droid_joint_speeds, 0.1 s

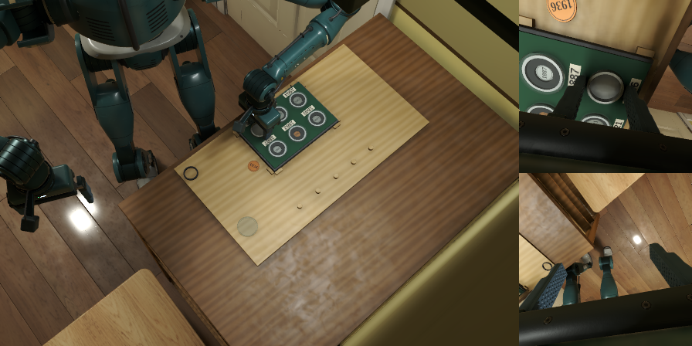R joints 105 40 -87 84 -79 104 -135, 509 -219 1095, 0 0 -100, 0 -100 0, 110. L joints 46 66 -66 130 66 -88 -4, 320 254 839, 0 1 -100, -90 -43 0, 51. Torso joints 383. Base. Camera 981 52 2141, -38 12 -92, 27 96 1

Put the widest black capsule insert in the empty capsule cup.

[0.00, 0.00, 0.00, 0.00, 0.00, 0.00, 0.00, 0.00, 0.04, 0.01, 0.03, 0.03, 0.05, -0.04, 0.01, 0.46, 0.000, 0.000, 0.000, 0.00]
